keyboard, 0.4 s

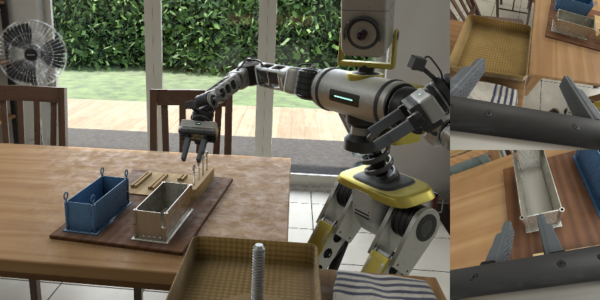R -92 472 1504, -18 64 -75, -97 0 23, 35. L 304 267 1010, -78 62 11, 17 4 98, 110. Base. Camera 635, 0 29 96, 100 -1 0

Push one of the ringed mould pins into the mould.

R> d18 r4 w93 i1
